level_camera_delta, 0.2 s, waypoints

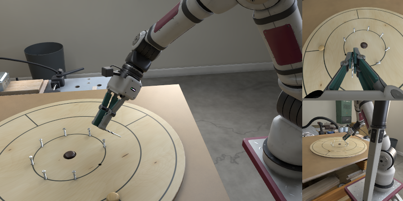R -141 464 686, -51 72 -47, -62 8 78, 4. Camera 605, -1 50 87, 100 1 0

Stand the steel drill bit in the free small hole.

R500489484482495521497
